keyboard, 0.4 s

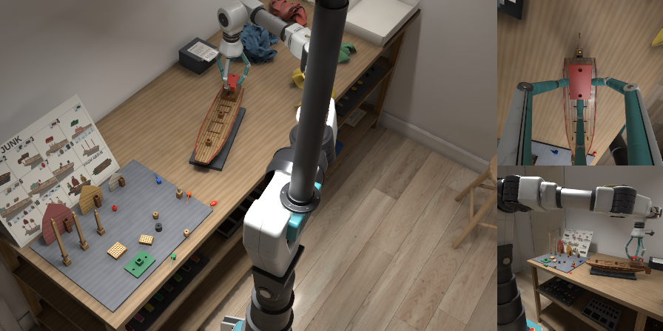R -4 1378 1582, 1 100 1, 70 0 -71, 46, tips 0 -30 199, 26 16 200, -23 14 199. Base. Camera 1524, 3 76 65, 100 -5 0

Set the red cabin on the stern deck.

> d1 f19 x15
